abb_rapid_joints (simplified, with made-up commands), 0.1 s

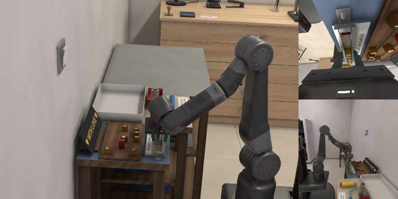R joints -21 18 104 -35 76 125, 438 -48 840, 0 -60 -80, 100 -1 0, 33. Torso joints 214. Base. Camera 453 1638 1711, 2 -92 -39, -100 -4 4
MoveAbsJ [-20.6,17.8,103.7,-35.0,76.2,124.9], v10, fine, tool0;
g_MoveTo 33.1;
Set_torso [213.7];
Set_base [0.0,0.0,0.0];

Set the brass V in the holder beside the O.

MoveAbsJ [-20.4,17.0,102.5,-34.7,77.7,123.6], v50, fine, tool0;
Set_base [0.0,0.2,0.0];
